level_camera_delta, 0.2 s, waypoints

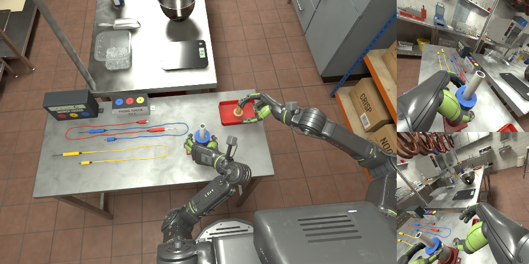R 148 762 448, -82 56 -7, -9 -1 100, 47, tips 15 16 124, 24 77 125, 6 77 125, -10 40 66, -21 39 60. L 4 853 392, -1 58 81, 100 0 1, 68, tips 15 -5 124, 24 -88 126, 6 -88 125, -10 -41 66, -22 -39 60. Base. Camera 995, -1 90 44, 100 1 0

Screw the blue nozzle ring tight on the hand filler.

R500500500500500500501t500500500i500501500m500500500r500500500l500500500 L500500500500500500478t500488500i500512500m500512500r500500499l500500500 B500500500
